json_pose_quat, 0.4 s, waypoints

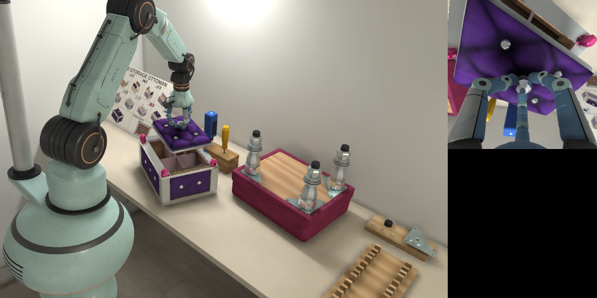R 503 154 222, 0 -1 -100, 37 93 -1, 23, tips 0 -18 145, 18 10 146, -17 10 145. Base. Camera -397 -807 903, 66 55 -51, 66 -75 6
{"arm": {"position": [0.503, 0.154, 0.222], "rotation": [0.001, -0.191, -0.982, 0.004], "gripper": 0.023, "thumb": [0.000, -0.018, 0.145], "index": [0.018, 0.010, 0.146], "middle": [-0.017, 0.010, 0.145]}, "base": [0.000, 0.000, 0.000]}

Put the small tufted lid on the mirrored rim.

{"arm": {"position": [0.486, 0.145, 0.218], "rotation": [0.005, -0.191, -0.982, 0.001], "gripper": 0.008, "thumb": [0.000, 0.006, 0.130], "index": [-0.016, -0.010, 0.119], "middle": [0.015, -0.006, 0.122]}}
